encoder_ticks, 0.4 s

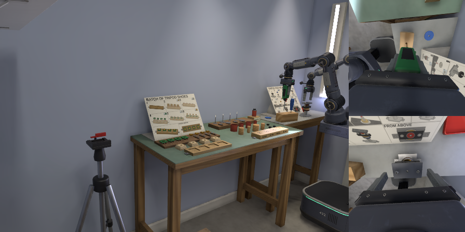R joints -37 27 -18 99 -12 60 22, 440 -90 160, 3 2 -100, 6 -100 -2, 110. L joints -3 9 -2 94 -21 79 -94, 419 288 246, 0 1 -100, 99 -16 0, 42. Torso joints 515. Base. Camera -902 2296 548, 81 -54 -23, -55 -84 2
1632,2359,1844,3178,1916,2731,2304,110,2017,2147,2031,3114,1810,2941,984,42,515,0,0,2048

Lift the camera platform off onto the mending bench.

1619,2379,1829,3165,1922,2750,2331,110,2017,2146,2031,3113,1810,2943,984,30,516,0,0,2048
